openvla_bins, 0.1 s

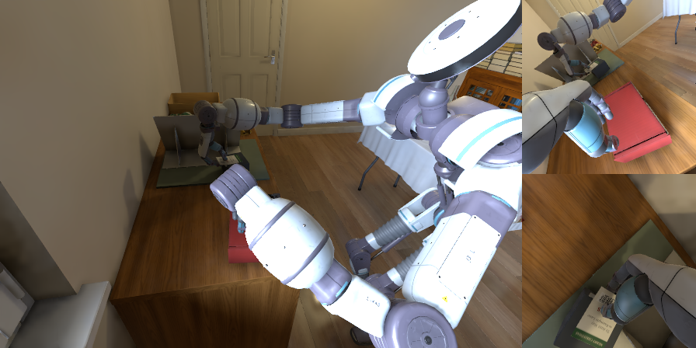R -191 -65 1200, 55 48 69, -73 67 11, 11, tips 21 41 153, 30 73 155, 6 72 155. L -64 148 785, -4 83 56, 13 56 -82, 37, tips 21 -29 153, 30 -87 155, 6 -87 154. Base. Camera 726, 4 -83 -56

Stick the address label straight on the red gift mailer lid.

128 128 127 128 128 128 3 128 129 128 128 127 128 128 127 128 128 128 128 128 128 128 79 128 128 128 128 128 128 128 128 128 128 128 128
